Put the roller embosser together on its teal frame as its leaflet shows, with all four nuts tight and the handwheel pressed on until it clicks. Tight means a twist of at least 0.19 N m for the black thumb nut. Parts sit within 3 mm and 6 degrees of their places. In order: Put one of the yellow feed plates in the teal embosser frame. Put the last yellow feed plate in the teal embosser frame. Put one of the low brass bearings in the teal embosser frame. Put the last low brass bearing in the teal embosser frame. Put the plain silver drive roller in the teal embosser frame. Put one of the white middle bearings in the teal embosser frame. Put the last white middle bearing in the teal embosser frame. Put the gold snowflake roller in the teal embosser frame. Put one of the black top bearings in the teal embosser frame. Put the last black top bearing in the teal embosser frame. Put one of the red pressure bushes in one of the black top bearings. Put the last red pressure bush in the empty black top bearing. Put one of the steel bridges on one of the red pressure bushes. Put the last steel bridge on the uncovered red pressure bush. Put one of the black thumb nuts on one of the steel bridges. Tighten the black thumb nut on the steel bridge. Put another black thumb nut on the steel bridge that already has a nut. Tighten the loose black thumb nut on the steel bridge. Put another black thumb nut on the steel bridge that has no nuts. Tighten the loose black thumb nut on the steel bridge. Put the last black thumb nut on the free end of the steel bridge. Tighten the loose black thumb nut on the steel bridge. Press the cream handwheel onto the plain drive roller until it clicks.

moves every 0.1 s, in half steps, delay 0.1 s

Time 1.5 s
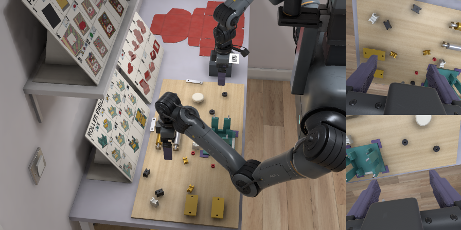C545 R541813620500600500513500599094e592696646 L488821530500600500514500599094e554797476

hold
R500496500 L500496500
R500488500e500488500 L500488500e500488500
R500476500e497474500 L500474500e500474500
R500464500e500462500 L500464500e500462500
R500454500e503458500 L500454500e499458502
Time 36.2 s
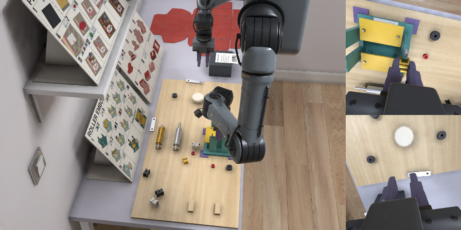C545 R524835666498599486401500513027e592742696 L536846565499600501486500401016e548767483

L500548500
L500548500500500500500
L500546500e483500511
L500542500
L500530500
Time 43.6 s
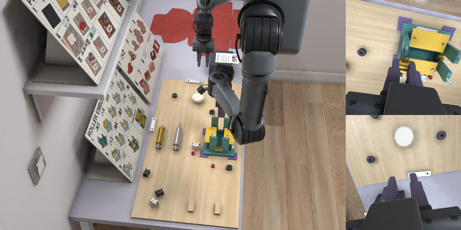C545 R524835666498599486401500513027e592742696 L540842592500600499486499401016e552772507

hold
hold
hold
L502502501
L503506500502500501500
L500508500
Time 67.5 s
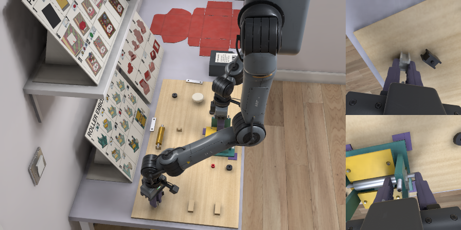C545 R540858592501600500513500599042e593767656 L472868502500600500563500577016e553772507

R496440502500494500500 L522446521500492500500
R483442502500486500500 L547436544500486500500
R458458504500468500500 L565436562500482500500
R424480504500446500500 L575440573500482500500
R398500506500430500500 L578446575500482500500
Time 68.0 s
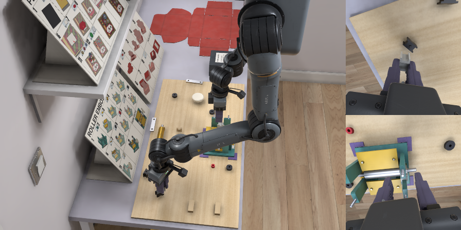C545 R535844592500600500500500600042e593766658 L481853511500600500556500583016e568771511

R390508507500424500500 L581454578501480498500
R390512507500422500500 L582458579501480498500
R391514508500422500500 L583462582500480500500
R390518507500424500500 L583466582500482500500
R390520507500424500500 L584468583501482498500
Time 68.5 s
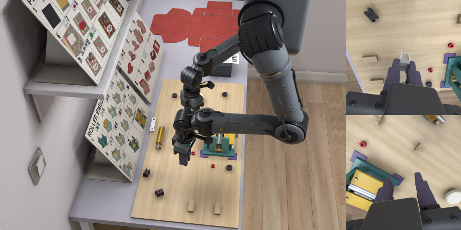C545 R506847594501600500434500575042e578772644 L503840532499600499539501592016e586765501

R396522507499426502500 L586472585501480498500
R410524505499434502500 L586476585501480498500
R432526506500448500500 L585482582501482498500
R459526502500468500500 L582490579501482498500
R483520502500484500500 L570506563500486497500
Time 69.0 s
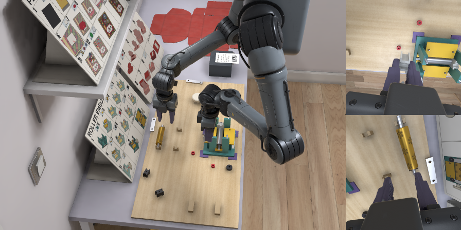C545 R480853596500600500402500521042e549769641 L527833554499600500522500597016e573764480

R496510502500494500500 L545526540500490497500
L523538522500494500500
L511538509
L500528500
hold
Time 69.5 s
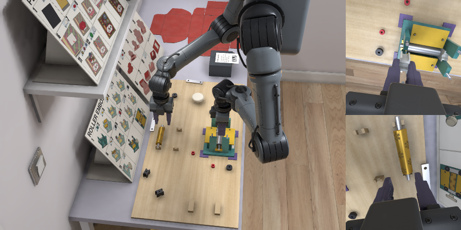C545 R478856596501600500401500513042e545768641 L538840564500600499514501599016e567766483

L500502500
hold
hold
hold
L500502500
L499506502501498498500
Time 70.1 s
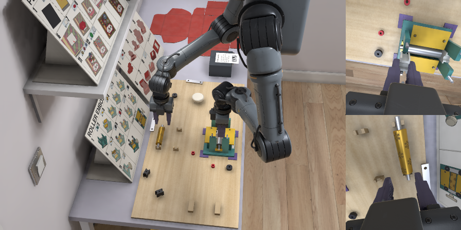C545 R478856596500600500401500514042e545768641 L538841564500600499514501599016e568766484

L499508502
L500510500
L500510500
L500508500
hold
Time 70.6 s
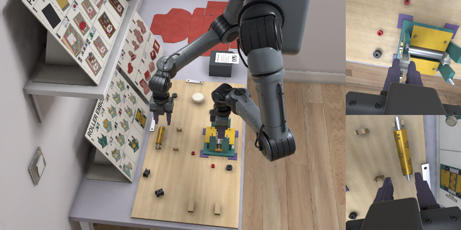C545 R478856596500600500401500514042e545768641 L538844565500600500513500599016e571766486

hold
L500500500
hold
L500508500
L500522500
L500532500
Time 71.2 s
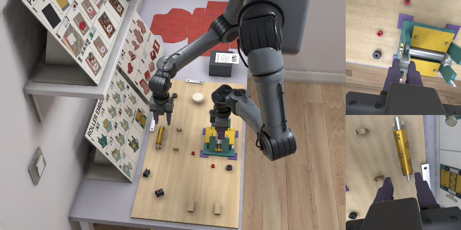C545 R478856596500600500401500514042e545768641 L538845564501600500513500599016e572766486

L500538500
L500538500502500501500
L500536500
L500530500
L499520502
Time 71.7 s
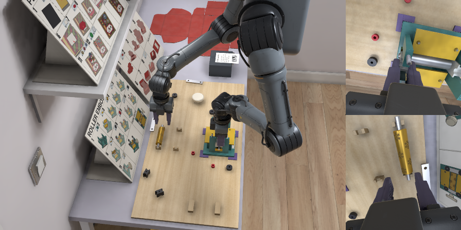C545 R478856596500600500401500514042e545768641 L538855564500600500513500599016e577767491

L500512500
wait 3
L500502500500500500514
L500502500500500500508
hold
hold
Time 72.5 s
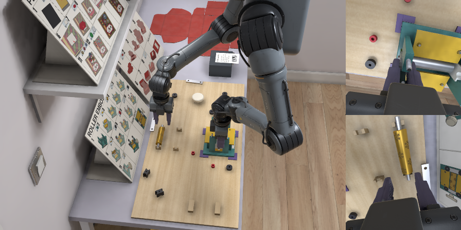C545 R478856596500600500401500514042e545768641 L538857565500600501513499599016e578767493

hold
hold
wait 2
R496490486 L500472500500500500508
R490484471 L500442500
R483500457 L497422497
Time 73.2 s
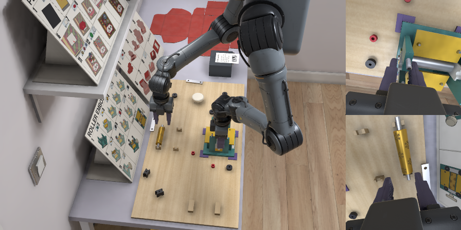C545 R478855596501600500401501514042e545768640 L538855565500600501513499599024e577767492

R483524457 L494418498
R489532470 L480440483498494499500
R496528486 L459470465498488499500
R501518498 L436494449500484500500
L416508435500480500500
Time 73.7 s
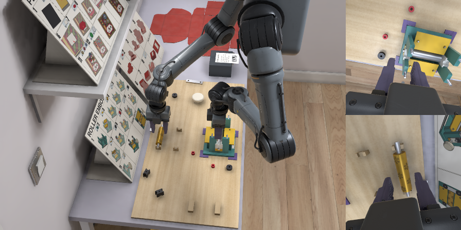C545 R475860587501600500401501513042e538766633 L533838561500600500509500600032e572765483

L408516426500478500500
L405520423500476500500
L405524423497476500500
L405526423497476500500
L405528423499476502500
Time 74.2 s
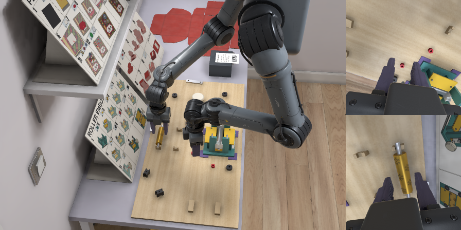C545 R475861587501600500401501514042e538765633 L509843541501600500488500599032e585766500

L408530426499478502500
L408534429499478502500
L413536433499478502500
L430538444500480500500
R500500500 L445540457500484500500
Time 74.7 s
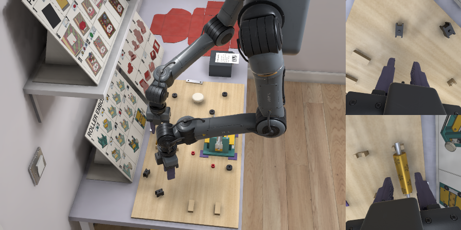C545 R475861587500600500401500514042e538765633 L484852521501600500467500594032e570771515

L466536475499490502500
L485528487499494502500
L497518495
hold
hold
